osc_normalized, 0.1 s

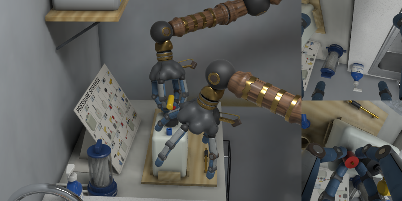R 616 234 211, -25 20 -95, -7 97 22, 30, tips 0 -27 179, 23 0 179, 0 23 179, -24 0 179. L 403 543 268, 36 5 -93, -91 23 -34, 195, tips 0 110 179, 110 0 179, 0 -110 179, -110 0 179. Base. Camera -191 1672 1084, 47 -76 -45, -86 -52 -3

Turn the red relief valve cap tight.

[-0.004, -0.001, -0.001, -0.003, -0.001, -0.161, 0.73, 0.000, 0.000, 0.000, 0.007, 0.000, 0.001, 0.000, -0.007, 0.000, -0.014, 0.000, 0.002, 0.000, 0.000, 0.000, 0.000, 0.000, 0.000, -1.00, 0.000, 0.000, 0.000, 0.000, 0.000, 0.000, 0.000, 0.000, 0.000, 0.000, 0.000, 0.000, 0.000, 0.000, 0.000]
